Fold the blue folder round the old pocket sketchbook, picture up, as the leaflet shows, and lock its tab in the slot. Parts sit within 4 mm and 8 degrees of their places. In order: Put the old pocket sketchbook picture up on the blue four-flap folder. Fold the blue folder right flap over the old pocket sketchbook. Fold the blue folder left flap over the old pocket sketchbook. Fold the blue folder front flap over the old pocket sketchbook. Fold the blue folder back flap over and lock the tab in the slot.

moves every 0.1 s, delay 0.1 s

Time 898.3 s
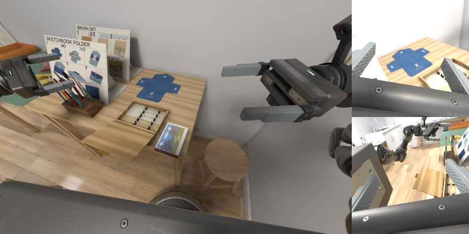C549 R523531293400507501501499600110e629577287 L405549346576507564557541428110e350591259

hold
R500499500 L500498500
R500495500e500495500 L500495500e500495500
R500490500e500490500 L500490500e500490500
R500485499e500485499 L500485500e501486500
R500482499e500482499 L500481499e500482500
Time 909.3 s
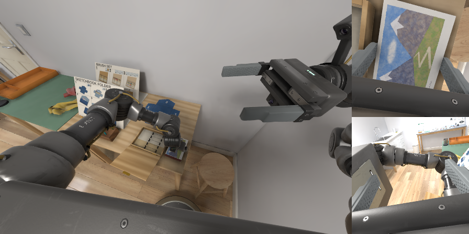C549 R523531293400507501501499600110e629577287 L500675335511596527593500463104e441579333

L507453501500506500500
L509448501500509500500e503460508
L509445502500510500500e503454507
L509445502500510500500e501455505
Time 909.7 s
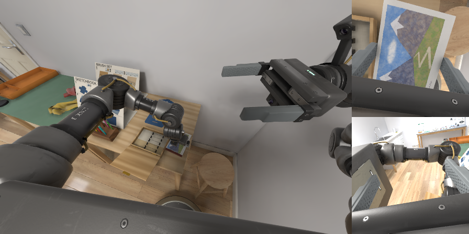C549 R523531293400507501501499600110e629577287 L503655335514595526589500454104e441567336

L507443503500510500500e497454504
L505443505500511500500e498444500
L501444506499511500500e493444497
L498444506499511501500
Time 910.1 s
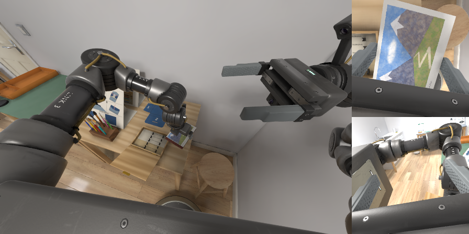C549 R523531293400507501501499600110e629577287 L506632337518595524581500441104e441546338

L493445507500511500500
L489446508500511500500
L487446509500512500500
L488447509500512500500
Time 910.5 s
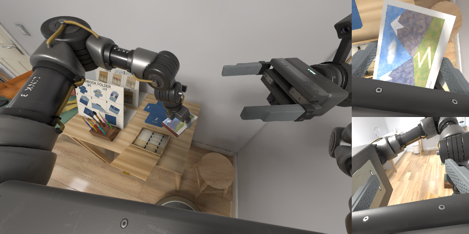C549 R523531293400507501501499600110e629577287 L502609340521596521571500429104e432528335

L494453507500510500500
L499460504500508500500
L501476502
L501491501
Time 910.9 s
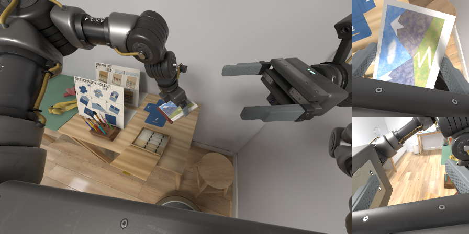C549 R523531293400507501501499600110e629577288 L500590342524595518560500420104e424516331

hold
hold
hold
B500500503
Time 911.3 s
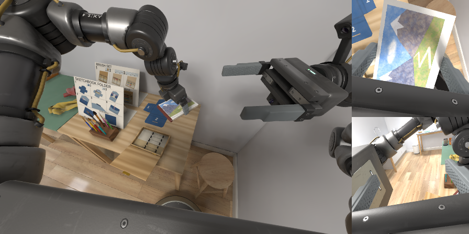C549 R523531293400507501501499600110e629577287 L500590342523596518560500420104e424515330

B500500509
B500500516
B501500523
L498500500 B501500529
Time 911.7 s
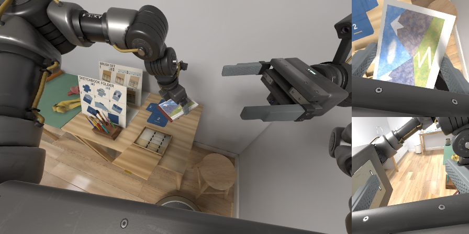C549 R523531293400507501501499600110e629577287 L500590342523596518560500420104e425515331

L498500500 B501500536
R499500500 B501500542
B501500547
L499499500 B501500553
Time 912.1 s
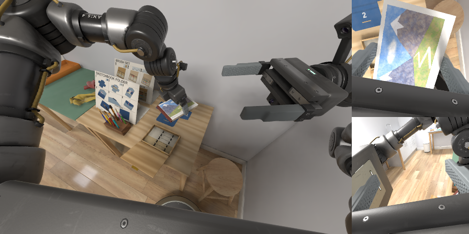C549 R523531293400507501501499600110e630577285 L500590342523596518560500420104e426515332

B501500557
R498500500 B502500563
B502500568
B502500572
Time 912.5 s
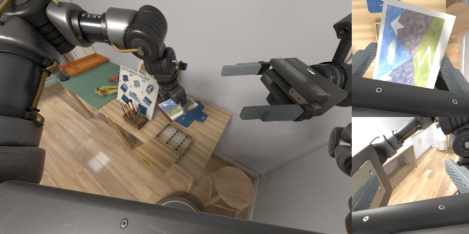C549 R522531293400507501501499600110e630577284 L500590342523596518560500420104e427515332

B501500575
L498499499 B502500578
Le500496499 B502500582
B502500584
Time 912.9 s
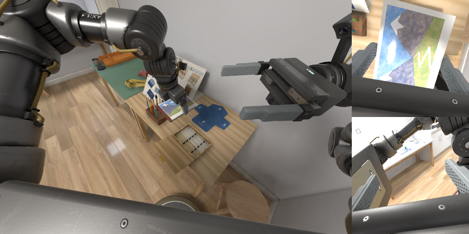C549 R522531293400507501501499600110e631577284 L500590342523596518560500420104e427515333

B502500586
B502500586
B502500589
B502500588
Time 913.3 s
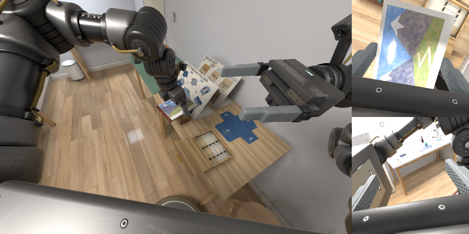C549 R522532293400507501501499600110e631577283 L500590342523596518560500420104e427514332

R499499499 B502500587
B502500588
B502500587
B502500584
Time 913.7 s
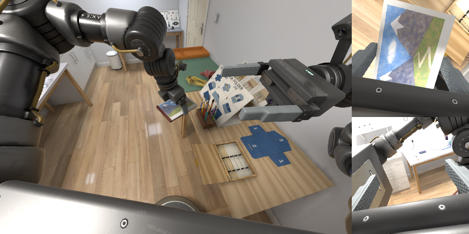C549 R522531293400507501501499600110e631577283 L500590342524596518560500420104e427514332

B502500582
B502500579
B502500575
B502500572
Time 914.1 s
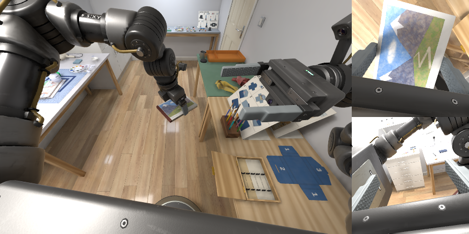C549 R522531293400507501501499600110e631577284 L500590342524596518560500420104e427514332

B502500567
L501500499 B502500563
R501500499 B501500559
B501500553
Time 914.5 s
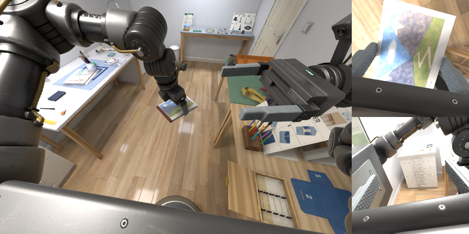C549 R522531293400507501501499600110e630577284 L500591342524596518560500420104e426514332

B501500547
B501500541
L501499500 B501500536
B501500529
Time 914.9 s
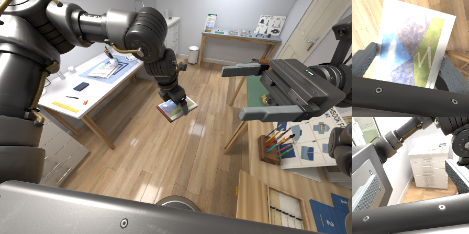C549 R522531293400507501501499600110e630577286 L500591342524596518560500420104e425514331

B501500523
B501500517
R501500499 L501499499 B500500510
B501500502
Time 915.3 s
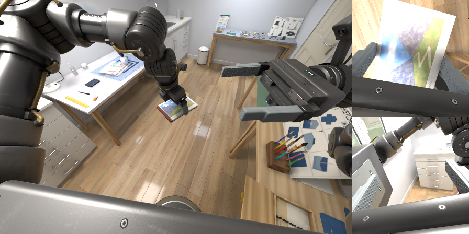C549 R522531293400507501501499600110e629577287 L500590342524596518560500420104e424514330

B504500494
B510500484
B516500474
R502500503 L502501502 B523499465
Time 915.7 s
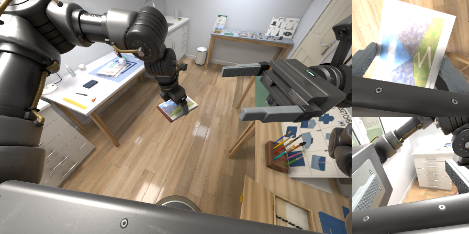C549 R523531293400507501501499600110e629578288 L500590342524595518560500420104e424514331

L502501502499501500500 B529499456
B535498449
R502501501 L502500501 B539498443
B544497435
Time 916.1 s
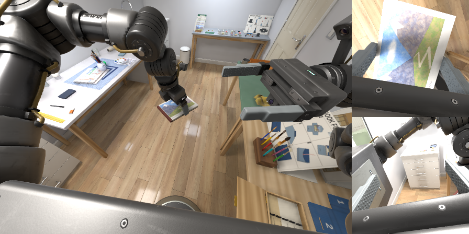C549 R523531293400507501501499600110e627577288 L501590342524596517560500420104e421514327

B547497429
L502500501 B550497425
R502500499 B554496420
R502500500 B554496418
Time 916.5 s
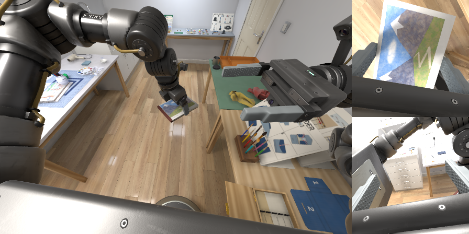C549 R523531293400507501501499600110e627577288 L501590342524596517560500420104e421514326

B555496418
B555496418
L501499499 B554496419
B553496421
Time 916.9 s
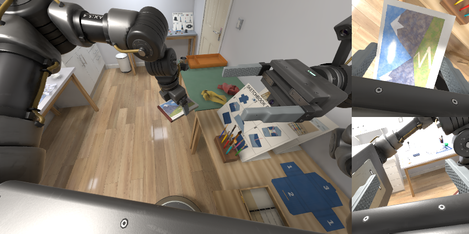C549 R523531293400507501501499600110e627577288 L501591342524596517560499420104e421514325

B552496423
B547496429
B543497435
B540497442
